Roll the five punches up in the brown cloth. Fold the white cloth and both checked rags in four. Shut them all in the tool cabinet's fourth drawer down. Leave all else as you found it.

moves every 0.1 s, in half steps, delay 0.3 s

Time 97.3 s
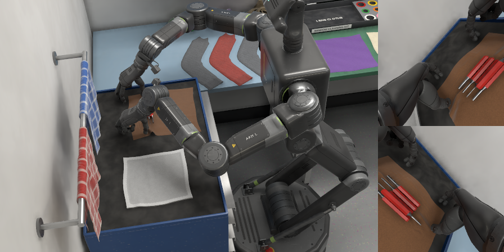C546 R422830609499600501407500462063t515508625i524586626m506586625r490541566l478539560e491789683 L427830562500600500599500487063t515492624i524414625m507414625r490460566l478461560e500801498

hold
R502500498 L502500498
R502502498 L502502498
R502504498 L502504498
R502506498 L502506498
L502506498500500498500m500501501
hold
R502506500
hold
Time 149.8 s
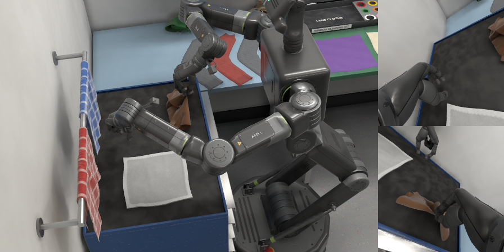C546 R475813592491600499401491490000t515535624i524545624m507546625r490543556l478542551e485774672 L423814544499600501554501416024t515473624i524434626m506433625r490459566l478461560e502787489

L490498527498522498500
L495498520500516500500
L499498510500508500500
hold
L502496498
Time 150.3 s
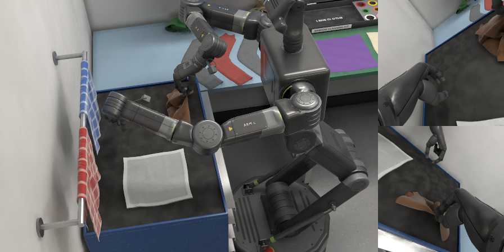C546 R475813592491600498401491490000t515535624i524545624m507546625r490543556l478542551e485774672 L419814553500600499532499405024t515473624i524434626m506433625r490459566l478461560e495783505

hold
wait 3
L504498499
hold
hold
hold
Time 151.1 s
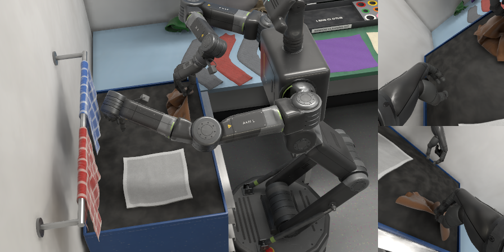C546 R475813592491600498401491490000t515535624i524545624m507546625r490543556l478542551e485774672 L419814554500600499530499405024t515473624i524434626m506433625r490459566l478461560e495782508

R496498499500498498500
R490498499501498494500
R482496498501500490500
R476496495502500488500
R473496494502500488500
